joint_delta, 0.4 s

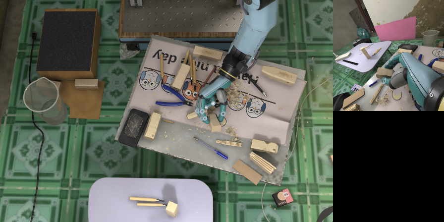R joints -35 83 2 107 -113 70 -105, 785 87 350, 82 9 -57, 14 -99 4, 27, tips 15 26 124, 23 66 125, 7 69 125, -10 42 56, -22 42 51. Torso joints 355. Camera 1296 36 1728, -36 -7 -93, -3 100 -6

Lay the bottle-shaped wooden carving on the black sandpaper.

R580502472512541479508485t501514497i499494498m500494498r500499501l501499501
